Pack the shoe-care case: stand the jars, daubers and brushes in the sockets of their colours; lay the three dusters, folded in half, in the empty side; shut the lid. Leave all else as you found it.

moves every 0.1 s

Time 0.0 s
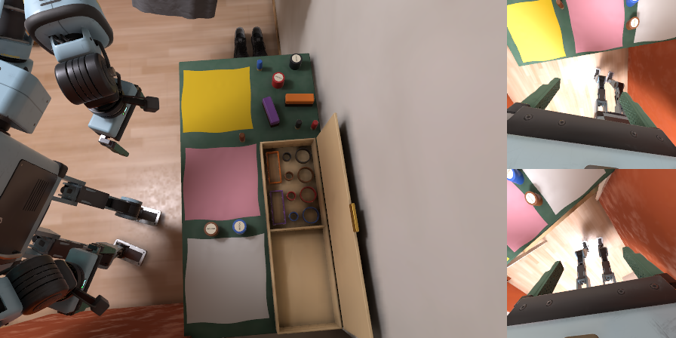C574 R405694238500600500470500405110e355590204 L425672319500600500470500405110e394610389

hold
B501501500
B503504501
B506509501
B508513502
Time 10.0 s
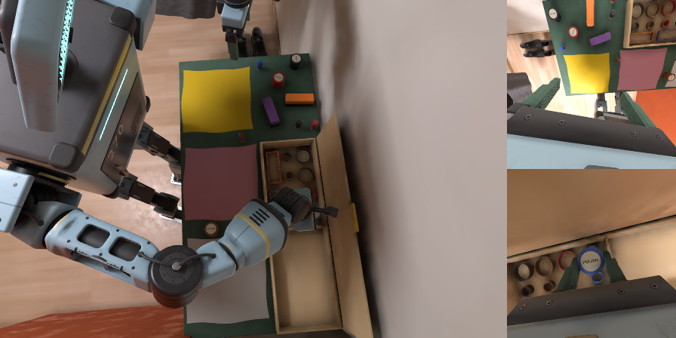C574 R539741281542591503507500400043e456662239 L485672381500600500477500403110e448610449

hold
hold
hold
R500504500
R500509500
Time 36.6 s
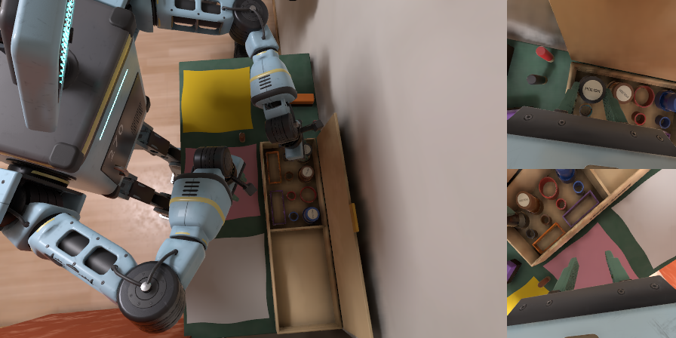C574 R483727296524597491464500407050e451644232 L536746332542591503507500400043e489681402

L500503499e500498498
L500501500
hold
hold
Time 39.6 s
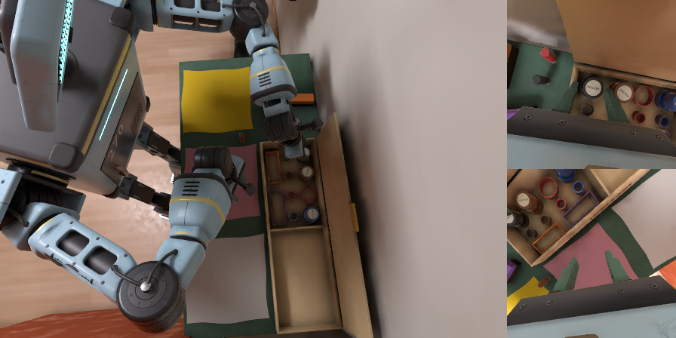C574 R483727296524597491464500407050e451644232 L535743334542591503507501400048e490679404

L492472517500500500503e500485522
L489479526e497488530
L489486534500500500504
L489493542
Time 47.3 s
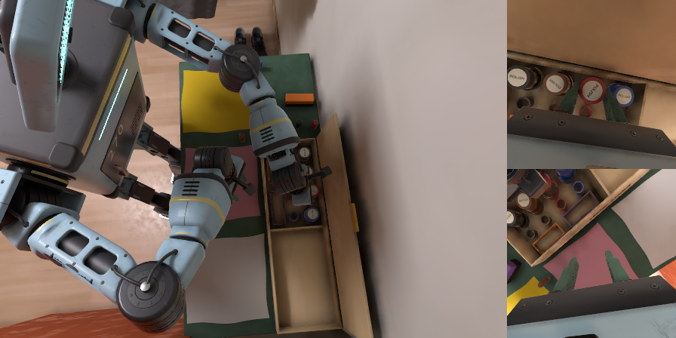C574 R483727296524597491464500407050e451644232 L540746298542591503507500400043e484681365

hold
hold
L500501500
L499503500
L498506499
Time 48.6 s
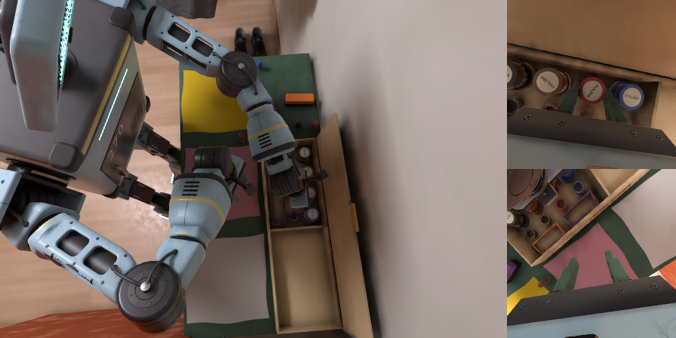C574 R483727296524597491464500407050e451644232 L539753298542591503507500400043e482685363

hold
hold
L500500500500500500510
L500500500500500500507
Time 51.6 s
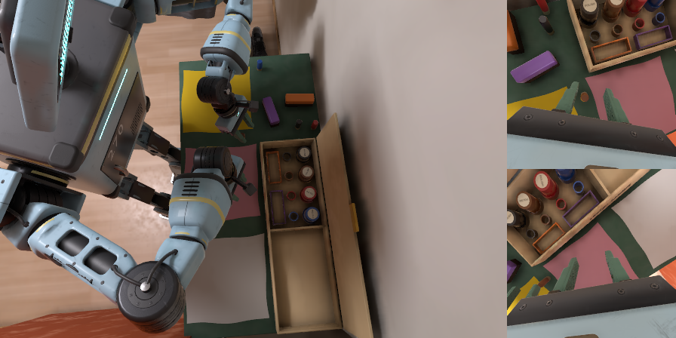C574 R483727296524597491464500407050e451644232 L489738344539590482457500410047e483677429

L487511511
L492507506
L497504503500500500500
L499502501
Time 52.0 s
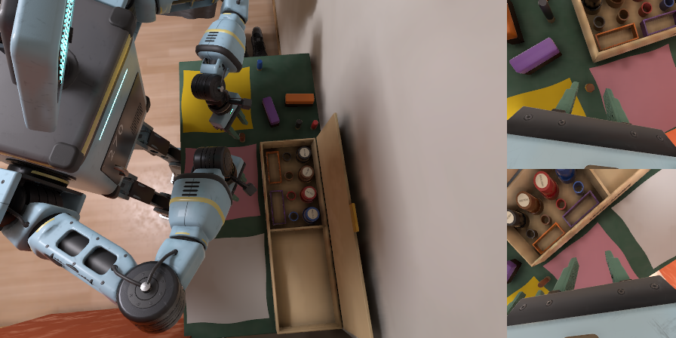C574 R483727296524597491464500407050e451644232 L485741348538591482456500410047e481679432

hold
hold
L500502499500500500496
L500505499500500500493
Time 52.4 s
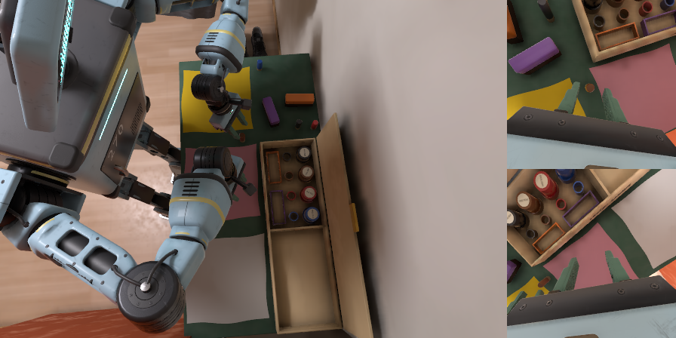C574 R483727296524597491464500407050e451644232 L485742348538591482456500410040e481679432

L500510500e500502499
L500514500500500500497
L500516500
L500517500
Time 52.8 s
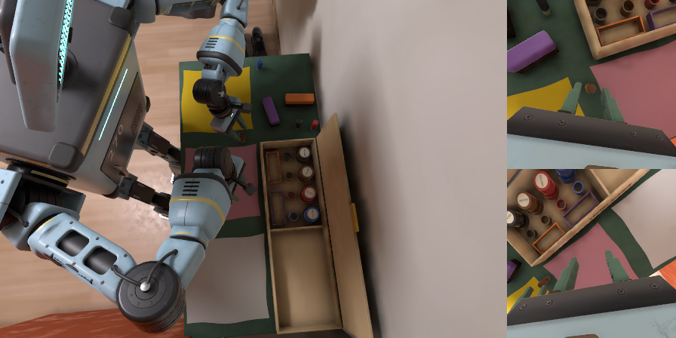C574 R483727296524597491464500407050e451644232 L485749348538591482456500410037e481681431

L500516500
L500514500
L500510500
L500507500
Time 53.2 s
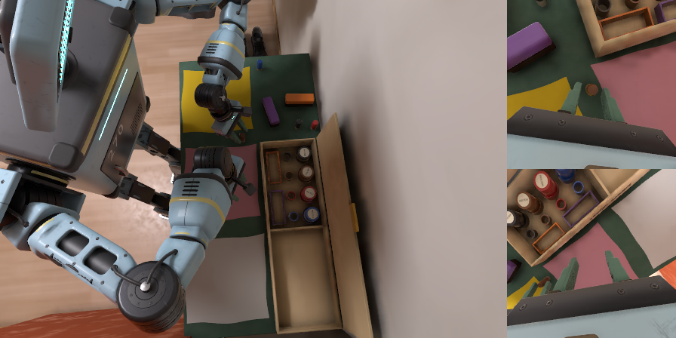C574 R483727296524597491464500407050e451644232 L485754348538591482456500410037e480685431

hold
hold
hold
L500500500499500500472
hold
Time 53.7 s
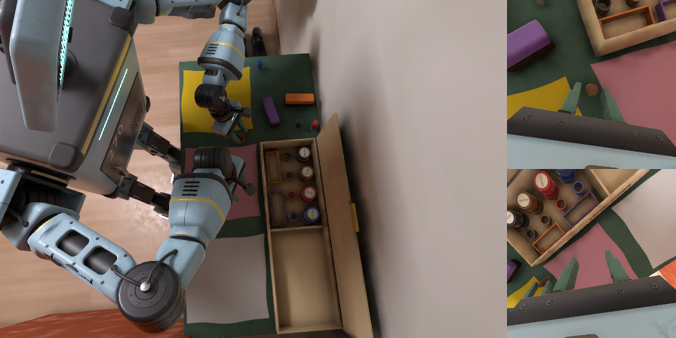C574 R483727296524597491464500407050e451644232 L485754348538591481456500410033e479685431

hold
hold
hold
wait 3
L500496500
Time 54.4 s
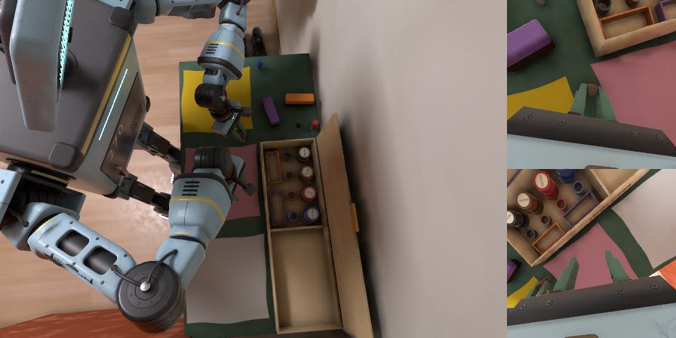C574 R483727296524597491464500407050e451644232 L485754348538591481456499410018e479685431

L501491499
L501483499501500500500e505489498
L502477499e506485498
L504472497e506484498
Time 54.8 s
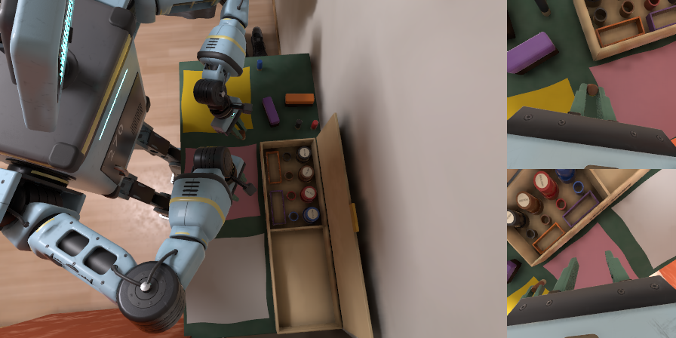C574 R483727296524597491464500407050e451644232 L486746347538591482456500410018e481681431

L507470494e506484496
L514475488e508485490
L521482482501500499500
L529489476
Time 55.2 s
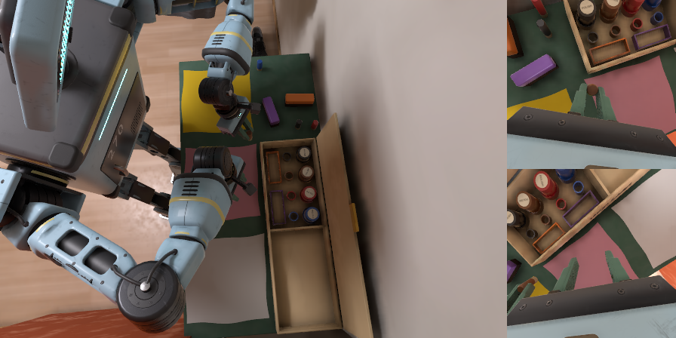C574 R483727296524597491464500407050e451644232 L494736340538591482456501410018e485675424

L534494471
L537497468
L538497468e510495471
L537497469e508494470
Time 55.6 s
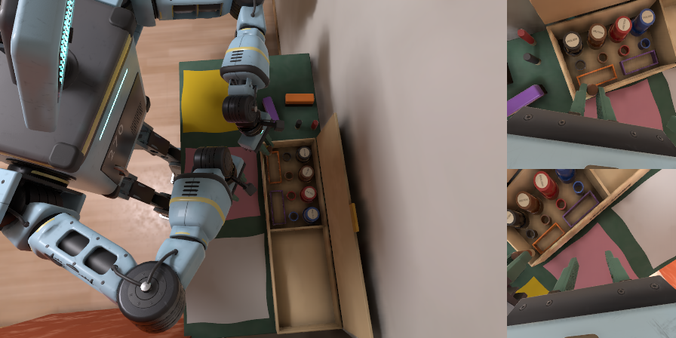C574 R483727296524597491464500407050e451644232 L509734327538591482456501410018e489673415

L536499470e506498470
L531504474e504502473
L525510479e503505477
L517515485
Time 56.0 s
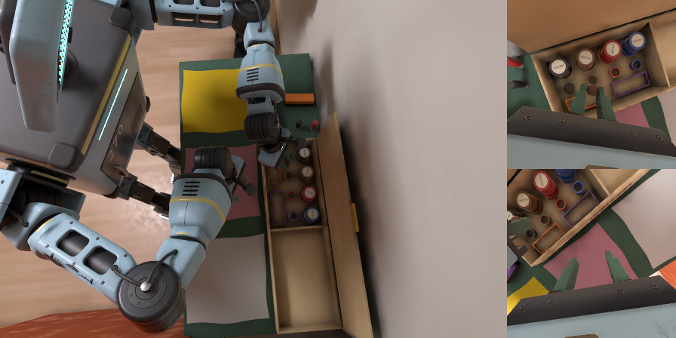C574 R483727296524597491464500407050e451644232 L521737317538591482456500410018e491674403

L511520490
L507521494
L505519497
L502515498
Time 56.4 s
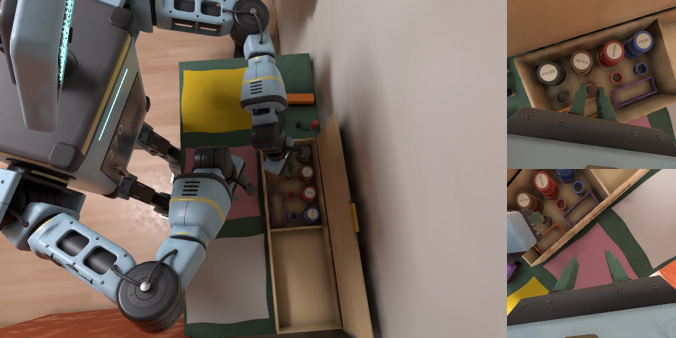C574 R483727296524597491464500407050e451644232 L524745314538591482456500410018e490679398

L501509499
L501504499
hold
hold
hold
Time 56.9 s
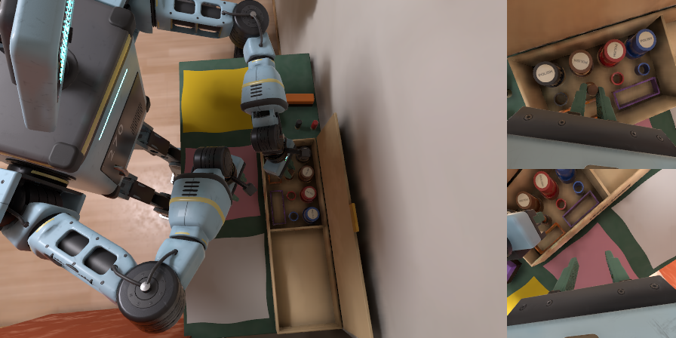C574 R483727296524597491464500407050e451644232 L525747314538591482456500410018e490680397

L500502500
L500504500
L499506500
L500508500
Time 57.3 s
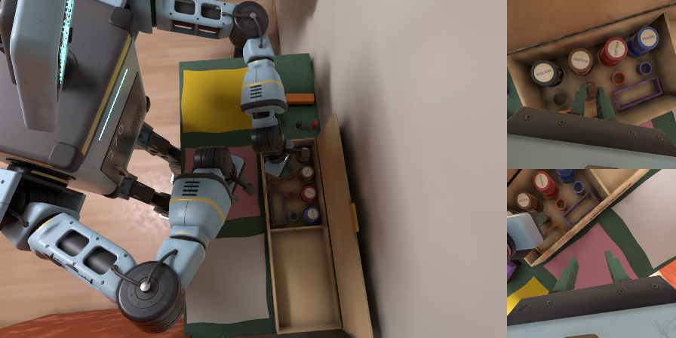C574 R483727296524597491464500407050e451644232 L524749314538591482456500410018e490681397

L500509500
L500509500499500500500
L500507500
L500505500
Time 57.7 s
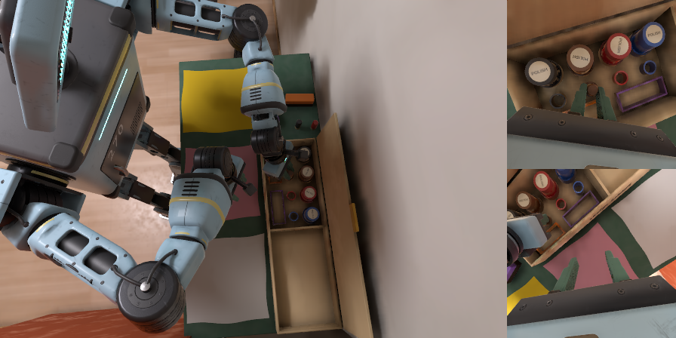C574 R483727296524597491464500407050e451644232 L524752314538590481456500410018e489683397

hold
hold
hold
L500503500500500501511
hold
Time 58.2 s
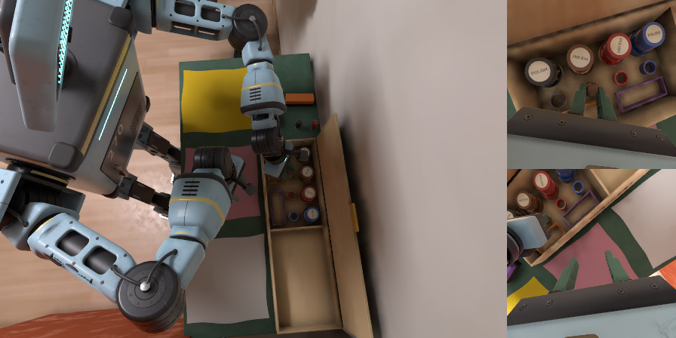C574 R483727296524597491464500407050e451644232 L524753314538591481456500410027e489683397

L500501499500500500500
hold
L500499500
hold
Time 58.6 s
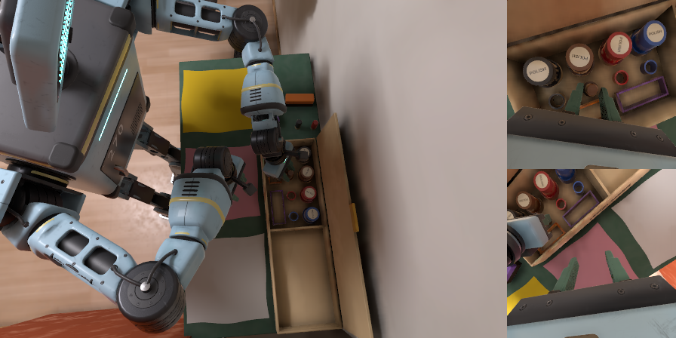C574 R483727296524597491464500407050e451644232 L524753314538591481456500410029e489683397

hold
L500497500
L500493500
L500487500e503490501
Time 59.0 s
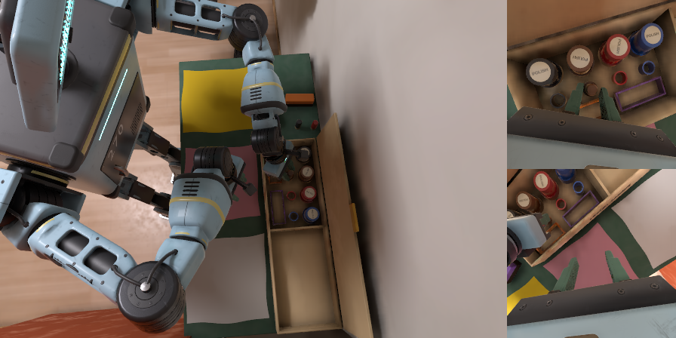C574 R483727296524597491464500407050e451644232 L524751314538591481456500410029e489683397

L501482501501500500500
L501478505
L501475509
L502475516
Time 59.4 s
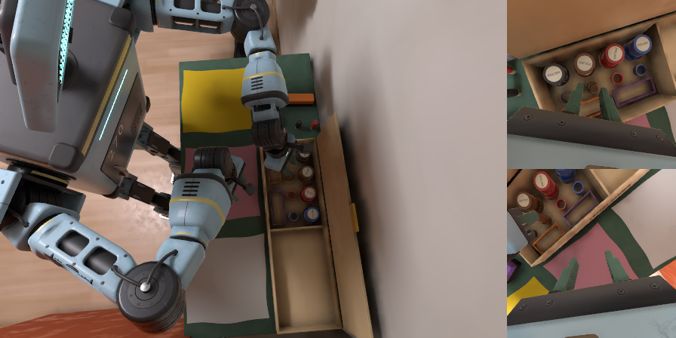C574 R483727296524597491464500407050e451644232 L525741317538591482456500410029e490677400

L502476522500500500503
L504483529e498487529
L506490536500500500506e495489533
L507497542e492494537
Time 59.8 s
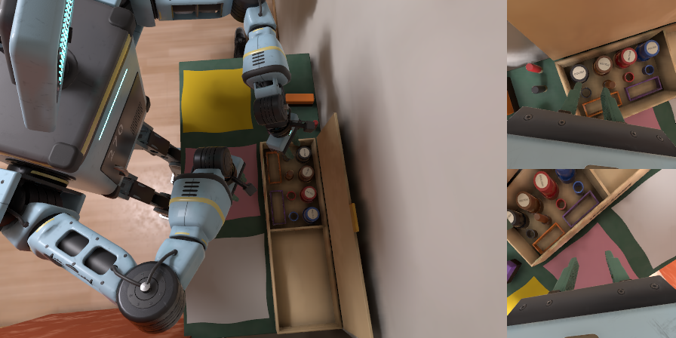C574 R483727296524597491464500407050e451644232 L527734330538590482456500410036e490672412

L508500544500500500503e489496538
L508502545e487497537
L509501544e486497536
L508506540e486499531
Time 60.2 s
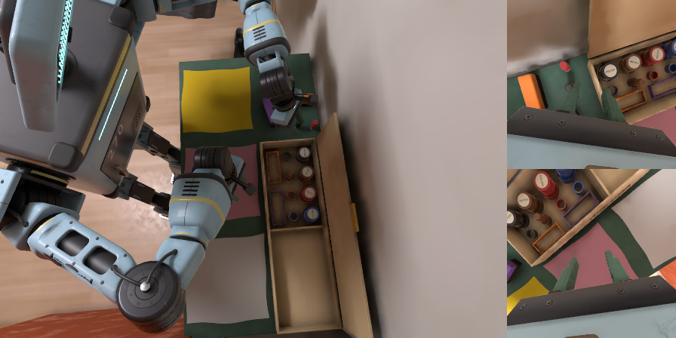C574 R483727296524597491464500407050e451644232 L530735350538590482456500410039e484670429

L508509534
L507512524
L505517516501500501503
L504514509
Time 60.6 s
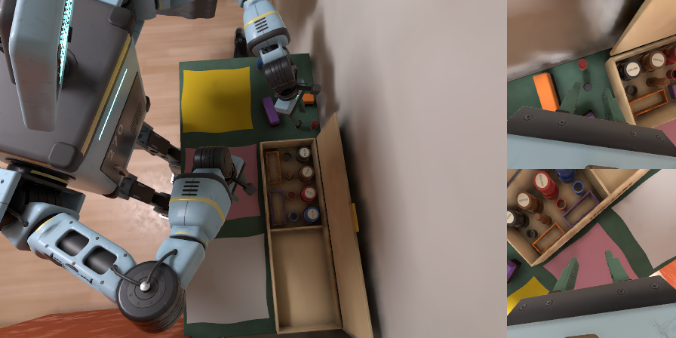C574 R483727296524597491464500407050e451644232 L533740359538591482456500410042e480672436

L502509504
L501505502
hold
hold
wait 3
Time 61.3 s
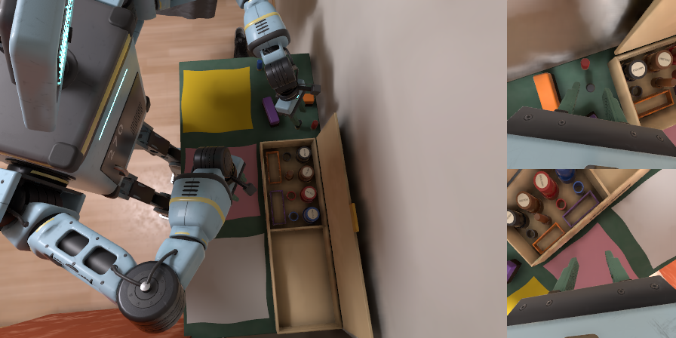C574 R483727296524597491464500407050e451644232 L533742360538591482456501410042e480673437

L500502499
L500505499499500500496
L501509499
L502513500
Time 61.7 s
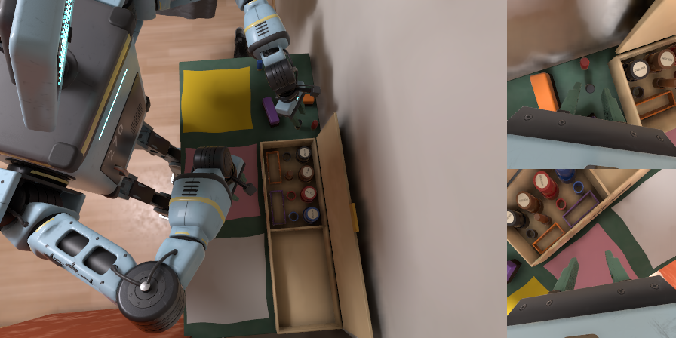C574 R483727296524597491464500407050e451644232 L534745360538591481456500410038e480674436

L501516499
L500517499
L500515500
L500513500500499500497
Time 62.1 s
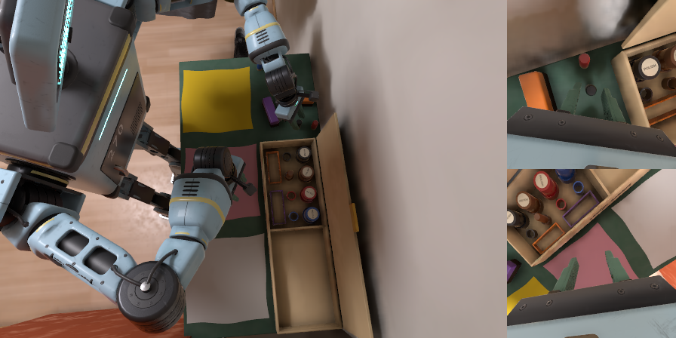C574 R483727296524597491464500407050e451644232 L534752360538591482456500410038e480677435

L500510500
L500506500
L500503500
hold
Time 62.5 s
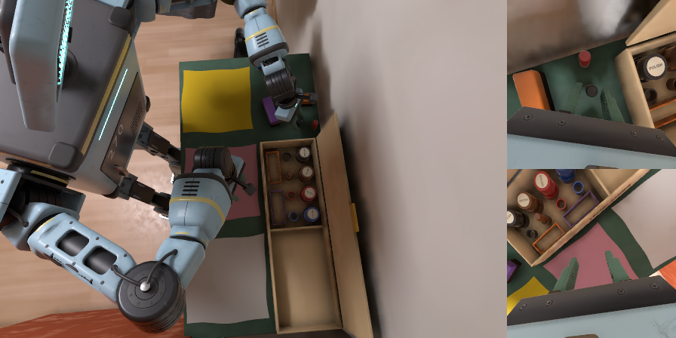C574 R483727296524597491464500407050e451644232 L534754360538591482457500410035e480679434

hold
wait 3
L500500500499500500474
hold
hold
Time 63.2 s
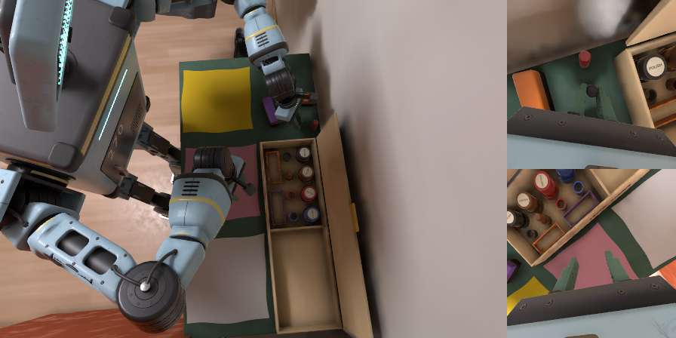C574 R483727296524597491464500407050e451644232 L534754360538591481457499410018e479679434

L500500500
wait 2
L500497500e502495500
L500492500
L499485499501501500500
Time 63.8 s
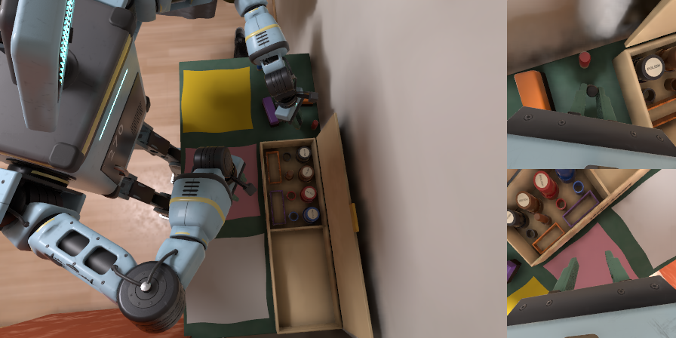C574 R483727296524597491464500407050e451644232 L534753360538591481457499410018e480678435

L498479499
L498474498
L498471496500499500500
L496474490501497500500
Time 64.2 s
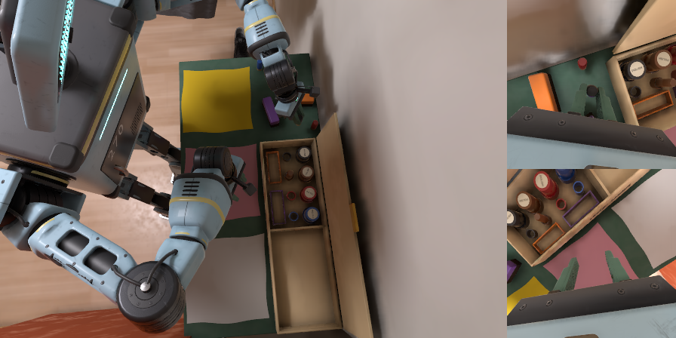C574 R483727296524597491464500407050e451644232 L533742359538591481457500410018e480673436

L493480483501495500500
L491487474500493500500e511496480
L489492467500491500500e514498472
L487497464500490500500e514502467
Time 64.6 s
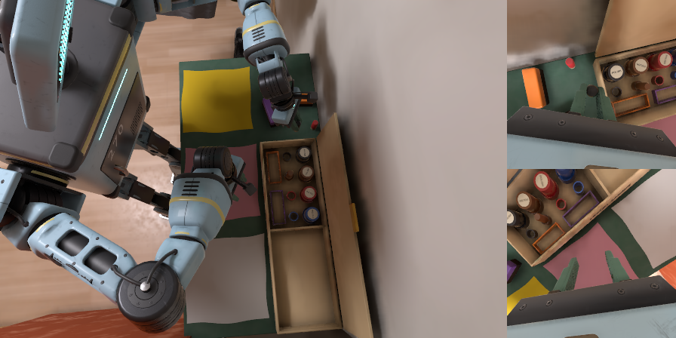C574 R483727296524597491464500407050e451644232 L529735348540591486466500406018e485671428

L488500465500490499500
L490503469500491499500
L491509475500493500500
L493515483500496500500
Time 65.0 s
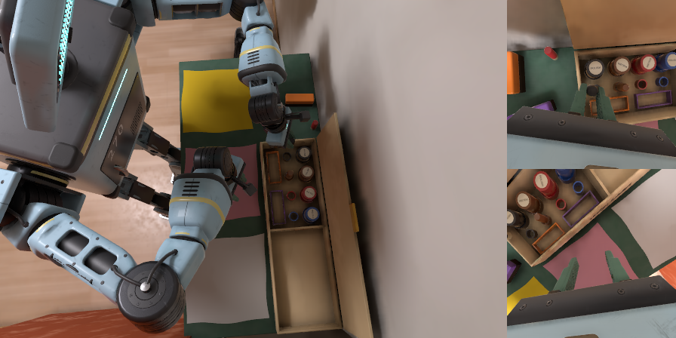C574 R483727296524597491464500407050e451644232 L524737335542591492479501402018e489675414

L496518489
L497519493
L499517496499500500500e500506494
L499513497
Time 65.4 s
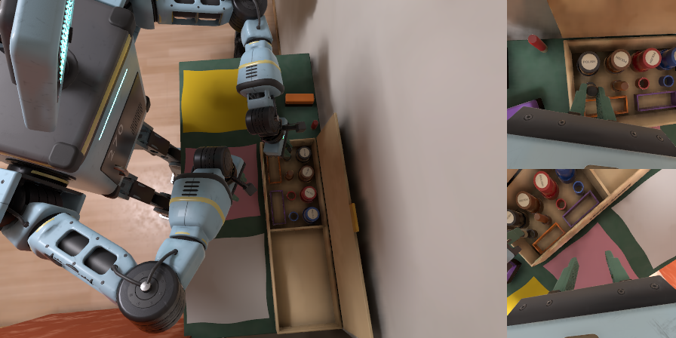C574 R483727296524597491464500407050e451644232 L523745331542591492481501402018e489679410

L499507498
hold
L500501500
hold
hold
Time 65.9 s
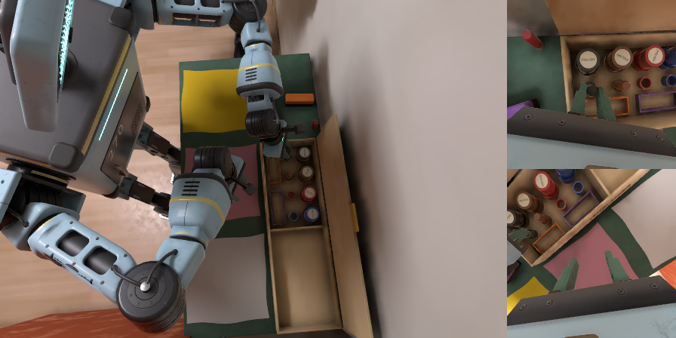C574 R483727296524597491464500407050e451644232 L523747331542590492480500402018e489680409

L501501500500499500500
L501503501
L501506501
L500508501
